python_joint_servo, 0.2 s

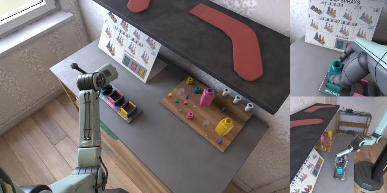R joints -60 14 99 -11 -68 59, 400 557 112, -11 49 -87, 98 21 0, 24, tips 20 26 149, 20 84 150, 8 54 75, -14 52 67. Torso joints 694. Base. Camera 237 -91 888, 30 46 -83, 83 -56 -1
arm.servo_j([-1.055, 0.241, 1.732, -0.197, -1.193, 1.023])
arm.gripper.move(0.024)
arm.move_thumb(0.020, 0.026, 0.149)
arm.move_index(0.020, 0.084, 0.150)
arm.move_middle(0.008, 0.054, 0.075)
arm.move_ring(-0.014, 0.052, 0.067)
torso.move(0.694)
base.move(0.000, 0.000, 0.000)

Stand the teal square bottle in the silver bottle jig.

arm.servo_j([-1.059, 0.213, 1.735, -0.207, -1.139, 1.039])
arm.gripper.move(0.009)
arm.move_thumb(0.020, 0.037, 0.146)
arm.move_index(0.021, 0.075, 0.148)
arm.move_middle(0.008, 0.053, 0.076)
